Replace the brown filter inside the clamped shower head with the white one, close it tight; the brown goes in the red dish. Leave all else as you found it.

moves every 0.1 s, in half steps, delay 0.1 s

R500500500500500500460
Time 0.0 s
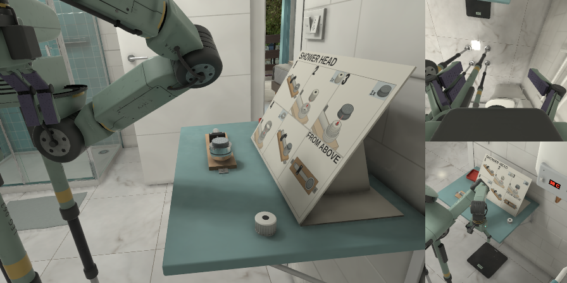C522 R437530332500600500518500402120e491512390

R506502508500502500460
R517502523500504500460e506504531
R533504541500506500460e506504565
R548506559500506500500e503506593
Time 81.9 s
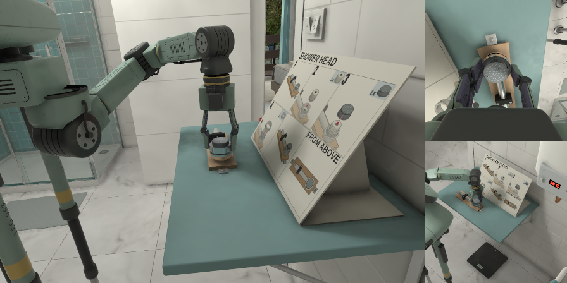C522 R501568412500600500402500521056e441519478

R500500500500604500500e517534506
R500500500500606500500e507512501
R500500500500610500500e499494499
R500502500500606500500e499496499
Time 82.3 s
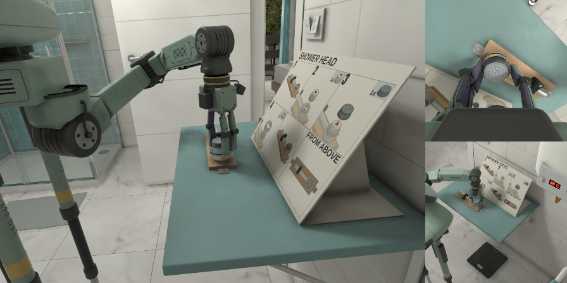C522 R501568412500600500446500584056e444526479

R500502500500606500500e499496499
R500502500500608500500e503506500
R500502500500608500500e501502499
R499502501500606500500e496494499
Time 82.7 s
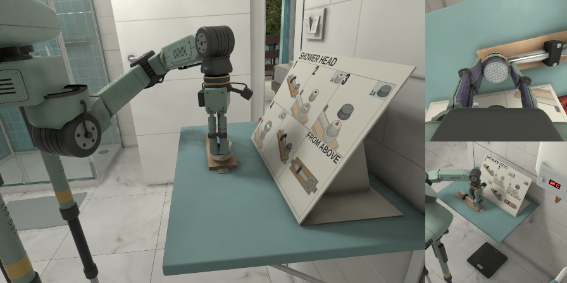C522 R501568412500600500523500597056e444526479

R499502501500606500500e500500500
R499502501500608500500e504504499
R499502501500606500500e503506500
R499502501500608500500e494494500
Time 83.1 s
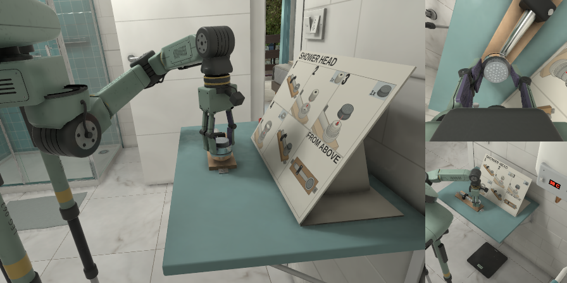C522 R502568412500600500586500551056e444526479

R499502501500608500500
R499502501500606500500e500502500
R499502501501610499500e499496499
R499502501501606499500e497496500
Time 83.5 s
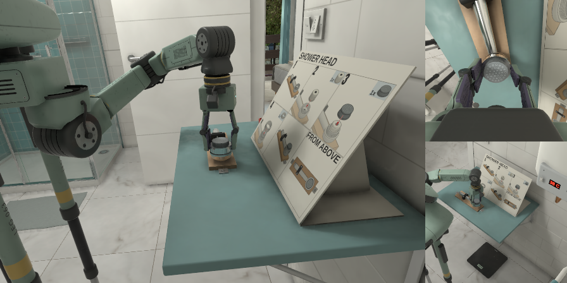C522 R501568411500600500596500473056e445526479

R499502501500606500500e493492501
R499502501500608500500e499500501
R500502503500606500500e499502501
R500502503500604500500e501508501
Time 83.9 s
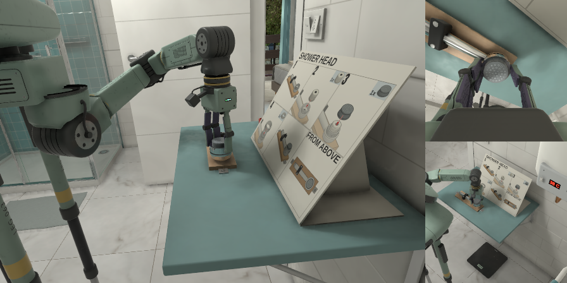C522 R501568411500600500548500412056e444526479

R500502503500598500500e500508503
R500502503500592500500e499502501
R501502501499578499500
R503502500500566500500
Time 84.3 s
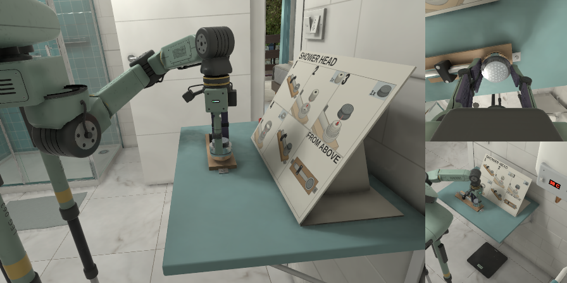C522 R501568412500600500484500401057e444526479

R499502501501542501500
hold
R501500501499508499500
hold
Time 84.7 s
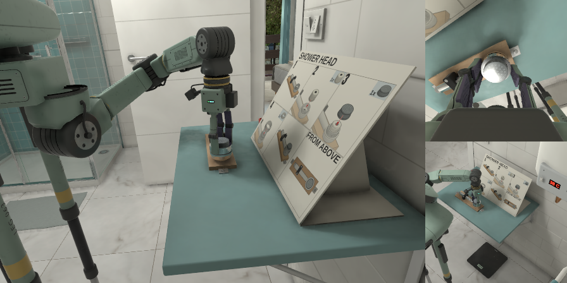C522 R501568412499600501463500407056e446529479

R503500500499504499540
R503498500499504499540
R500494500499504499540
R500482500500502500540e497486497
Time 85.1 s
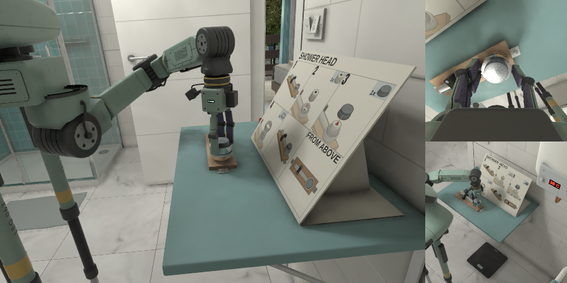C522 R501568412500600500461500408068e446529479

R500466500500502500540
R500442500500500500539
R497424500
R487416499
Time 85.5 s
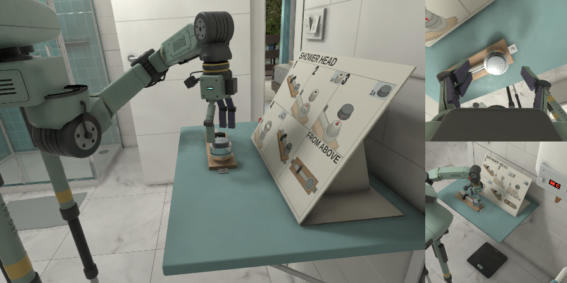C522 R501558412500600500461500408102e446525478

R477420497
R466436497e482466493
R460456497e476474499
R466472497e480484500
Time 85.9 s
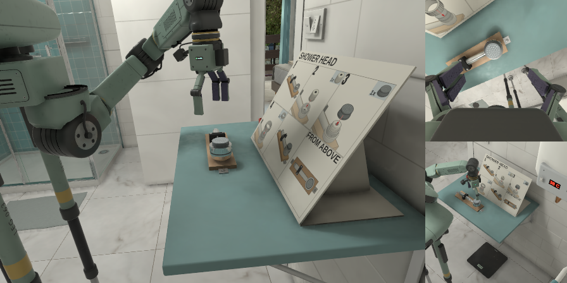C522 R496543411500600500461500408119e443517476

R476482499
R489492500
hold
hold
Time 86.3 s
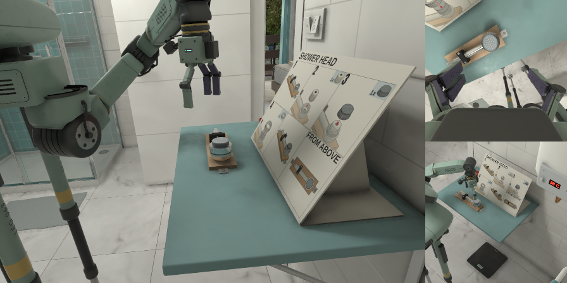C522 R491540411500600500461500408119e440515476

hold
hold
hold
hold
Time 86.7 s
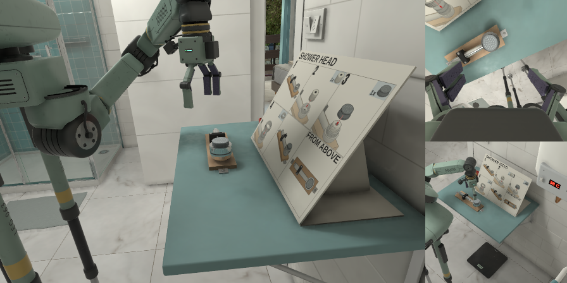C522 R491540411500600500461500408119e440515476

hold
hold
hold
hold
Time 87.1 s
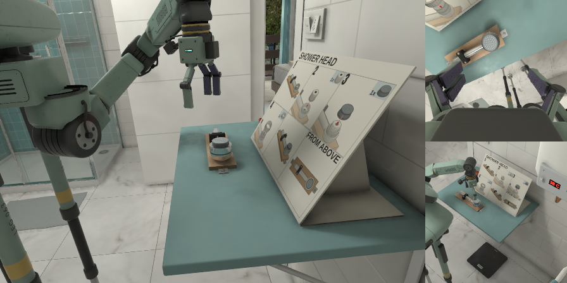C522 R491540411500600500461500408119e440515476

done
